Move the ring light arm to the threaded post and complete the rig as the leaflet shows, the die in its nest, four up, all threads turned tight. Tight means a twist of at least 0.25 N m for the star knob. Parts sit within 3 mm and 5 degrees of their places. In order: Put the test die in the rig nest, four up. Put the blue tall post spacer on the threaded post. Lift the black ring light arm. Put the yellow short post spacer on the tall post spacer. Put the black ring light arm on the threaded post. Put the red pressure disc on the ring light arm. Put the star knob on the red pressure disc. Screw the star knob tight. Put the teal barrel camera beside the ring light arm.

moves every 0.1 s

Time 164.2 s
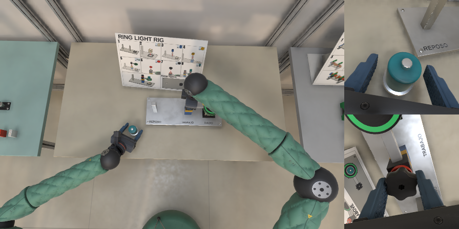C575 R522737327499600500484500401042e613674237 L454765304537556574589500455069e326733197

L501498498500500500460
L501498499500500500460
L501498499500500501460
L501498499500500501460
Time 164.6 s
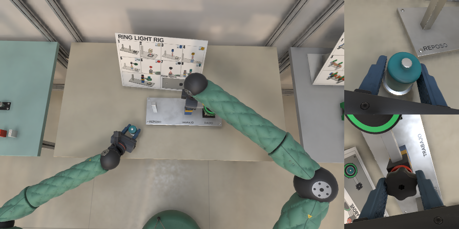C575 R522737327499600500484500401042e613674237 L454765304537556574589500455044e326733197

L501499499500500500461
hold
R502498499500500500526 L501497499
L503489499
R502497499 L507478501e504492509
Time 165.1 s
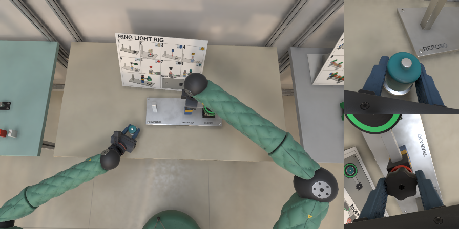C575 R522737327499600500484500401047e613674237 L454764304537556574589500455039e326732197

R502488499 L517471503e513490520
R502478499501500500500 L528469506
R508467500504500501500 L538467509
R517461501508500501500 L543467510501501500500
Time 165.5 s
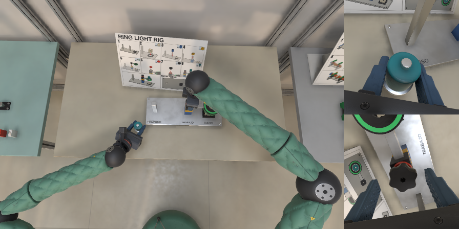C575 R523730327499600502484502401068e614671235 L464752306537556574589500455039e333728207

R529463502513500502500 L546467511
R534472503516500503500 L545468510
R538477504518500504500e536497478 L546468510
R537479504518500504500e535499477 L545469511
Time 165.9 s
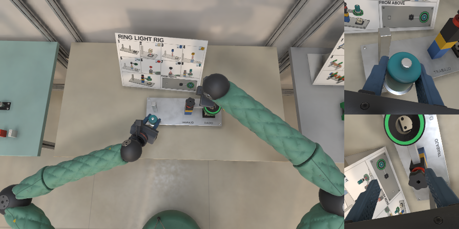C575 R536717329495597523484522404068e628666225 L483739311538556574589500454039e347724223

R537478504518500504500 L544469511
R537478504518500504500 L543468511500501500500e539483532
R538477504518500504500 L544468511e541483531
R538477504518500504500 L546467510
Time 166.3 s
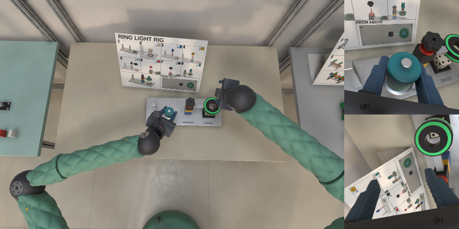C575 R552708331490587548482546413068e645666213 L502727316538556573589500453039e363717236

R537477504518500503500 L545470510
R537478504518500503500 L546473511
R537476504519500504500 L548480512501501500500
R534477503518500504500 L549490512
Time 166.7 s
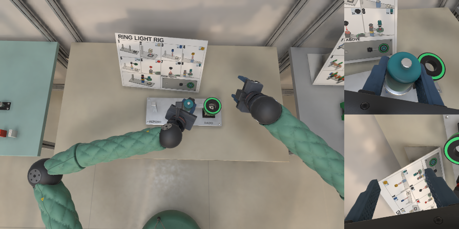C575 R568699333486571569479566428068e659671201 L522716321539556573588500453039e382710247

R528481501514500503500e518512483 L548505512
R519485501510500502500 L547514512
R509490500506500501500 L544522511
L539524510
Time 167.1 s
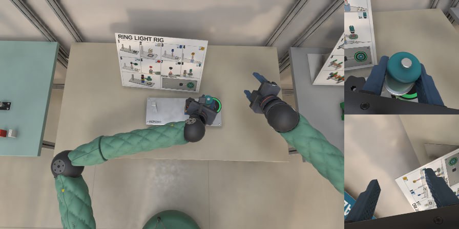C575 R577693334484559579477576439068e666674193 L543722327539556573588501453039e401712254

L527523507500501499500
L516518503
L506510500
L502503498
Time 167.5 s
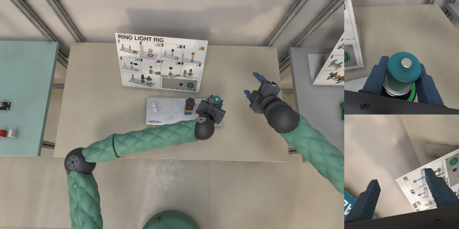C575 R577694334484559579477576439068e666674193 L552730329540556573588500452039e409717256

hold
hold
hold
hold
R497498499 L498498499
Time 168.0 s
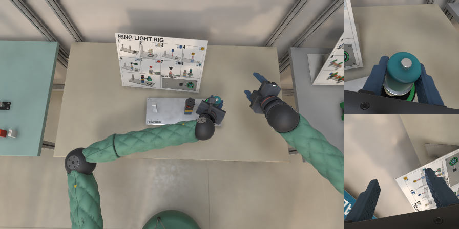C575 R577694334484559579477576439068e666674193 L552730329540556573588500452039e409717257

R496498499 L496498499
hold
hold
L499498498
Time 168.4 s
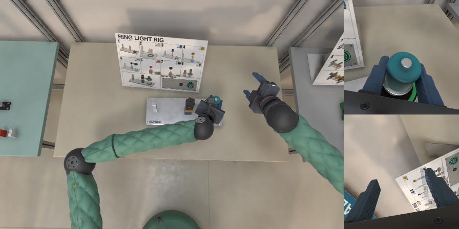C575 R577694334484559579477576439068e666674193 L551730329540556573588500452039e408717256

hold
hold
L499501498501500501500
R498498499 L500504498
L500508498
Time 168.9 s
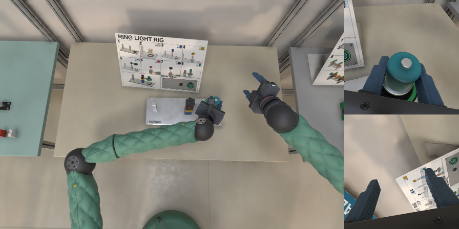C575 R576694334484559579477576439068e666674194 L551732329539556573588501452039e408717256

L500510499
L499507499
hold
hold
hold
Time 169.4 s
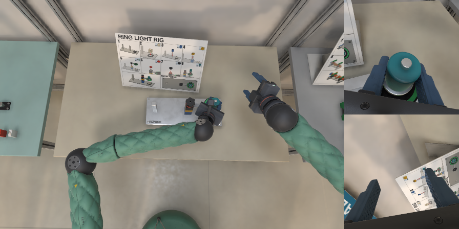C575 R576694334484559579477576439068e666674194 L551735329539556573588501452039e408719256

hold
L499502499
L499507499
L499510499
L499509499500500500531
